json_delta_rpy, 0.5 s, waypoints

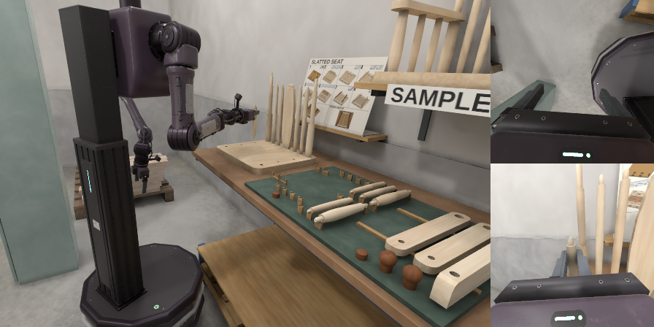R 592 -167 963, 100 -3 2, -3 -100 0, 17. L 188 269 574, -1 23 -97, -29 -93 -22, 110. Base. Camera -567 -951 1162, 77 55 -32, 59 -80 3

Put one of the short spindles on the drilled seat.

{"right": {"position": {"x": 13.8, "y": 3.4, "z": -14.2}, "rotation": {"roll": 0.0, "pitch": -0.3, "yaw": 0.2}, "grip": 0.00}, "left": {"position": {"x": -0.1, "y": -0.3, "z": 0.4}, "rotation": {"roll": -0.1, "pitch": -0.1, "yaw": 0.3}}, "base": {"forward": 0.1, "left": 0.2, "turn_left": 0.0}}
